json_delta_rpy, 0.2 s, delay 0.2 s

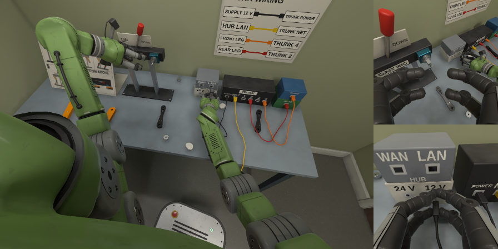R 714 116 817, 89 15 -44, 17 -99 0, 0, tips 18 -3 146, 18 6 147, -18 10 146, -18 -11 146. L 545 390 1104, 71 -30 -64, -39 -92 0, 32, tips 18 24 130, 18 -24 131, -18 -24 131, -18 23 131. Base. Camera 99 27 1490, 50 19 -84, 35 -94 0

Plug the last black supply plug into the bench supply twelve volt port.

{}
